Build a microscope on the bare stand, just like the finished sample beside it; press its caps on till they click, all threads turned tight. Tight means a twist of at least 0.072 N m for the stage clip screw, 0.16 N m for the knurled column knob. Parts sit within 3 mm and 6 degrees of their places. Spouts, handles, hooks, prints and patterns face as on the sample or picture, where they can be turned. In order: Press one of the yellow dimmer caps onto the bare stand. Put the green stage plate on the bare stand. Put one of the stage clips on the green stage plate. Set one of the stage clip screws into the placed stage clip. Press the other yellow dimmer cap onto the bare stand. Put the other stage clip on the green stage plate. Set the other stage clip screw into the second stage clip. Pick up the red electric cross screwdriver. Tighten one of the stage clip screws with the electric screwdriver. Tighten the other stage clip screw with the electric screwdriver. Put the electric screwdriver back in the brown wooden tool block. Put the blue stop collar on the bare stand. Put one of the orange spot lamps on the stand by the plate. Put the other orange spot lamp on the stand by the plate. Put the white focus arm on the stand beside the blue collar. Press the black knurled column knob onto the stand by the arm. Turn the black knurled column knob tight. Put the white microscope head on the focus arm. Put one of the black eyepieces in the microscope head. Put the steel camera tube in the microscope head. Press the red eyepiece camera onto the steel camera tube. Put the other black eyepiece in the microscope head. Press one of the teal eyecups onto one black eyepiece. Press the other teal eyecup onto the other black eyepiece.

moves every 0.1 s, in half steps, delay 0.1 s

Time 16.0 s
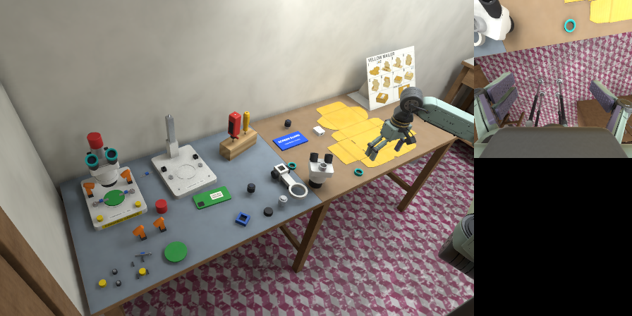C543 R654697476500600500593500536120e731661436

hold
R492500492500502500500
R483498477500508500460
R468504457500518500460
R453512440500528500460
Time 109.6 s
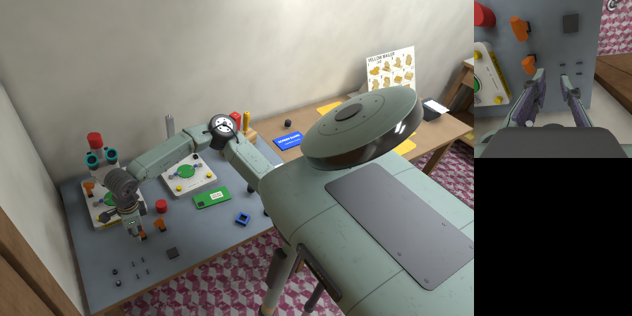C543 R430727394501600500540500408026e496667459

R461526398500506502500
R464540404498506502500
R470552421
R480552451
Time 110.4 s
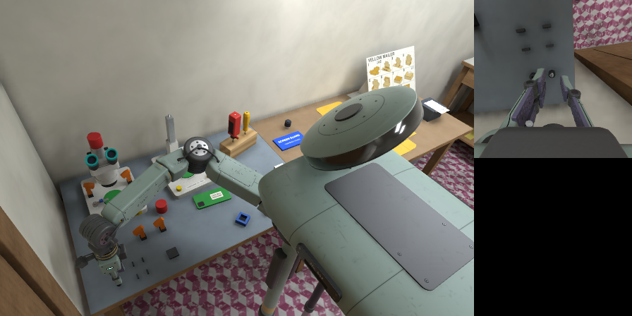C543 R420741368500600500537500407026e478674437

hold
R500500500
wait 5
R498514502500500500497
R498528502
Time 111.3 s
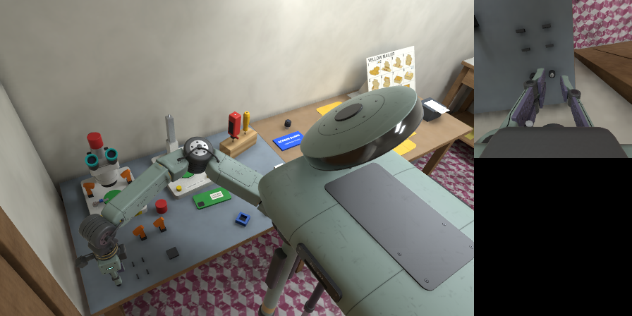C543 R420741368500600500536500407026e478674437

R498536502
R500534502
R500528502
R500524500
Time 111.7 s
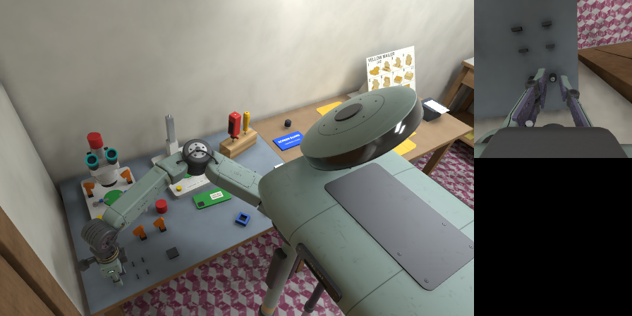C543 R420748369500600500536500407023e478678438

R500514500
hold
hold
hold
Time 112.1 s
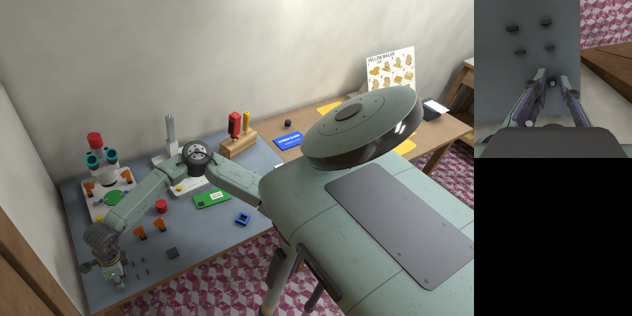C543 R420750369500600500536500407023e477679438

hold
R500500500500500500485
hold
hold
hold
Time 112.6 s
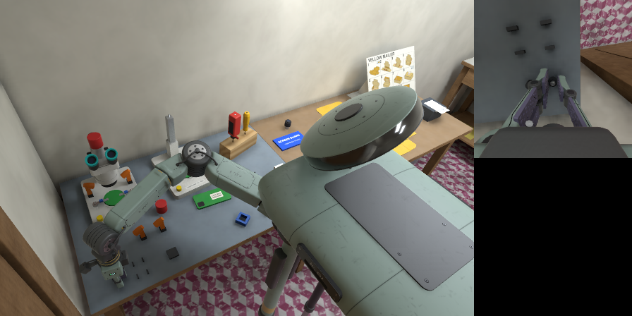C543 R420750369500600500536500407014e477679438

R500500500
hold
hold
R500500500500500500497
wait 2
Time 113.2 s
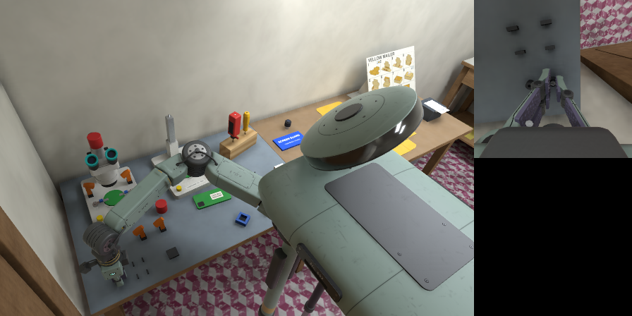C543 R420750369500600500536500407008e477679438

hold
hold
R500480500
R502460506
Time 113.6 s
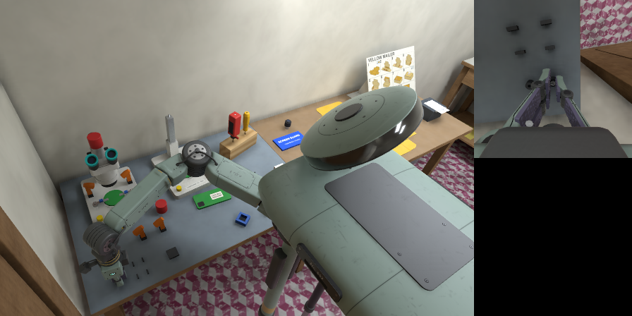C543 R420750369500600500536500407008e477679438

R511442525500502500500
R522434547500504500500
R531436571500506500500
R538448588500506500500
